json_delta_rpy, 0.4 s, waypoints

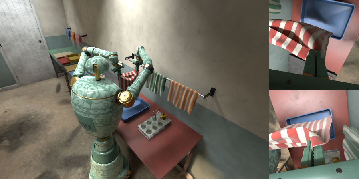R 537 -86 480, -5 14 -99, 91 -40 -10, 2. L 356 3 488, 34 -7 -94, -85 40 -34, 2. Base. Camera -636 -635 1084, 75 36 -55, 45 -89 2

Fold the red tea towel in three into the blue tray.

{"right": {"position": {"x": 0.6, "y": 1.5, "z": -51.6}, "rotation": {"roll": -4.8, "pitch": 2.2, "yaw": 0.3}, "grip": 0.00}, "left": {"position": {"x": -0.1, "y": 0.7, "z": -39.1}, "rotation": {"roll": -9.5, "pitch": 0.8, "yaw": -0.1}, "grip": 0.00}, "base": {"forward": -0.1, "left": -0.2, "turn_left": 0.0}}
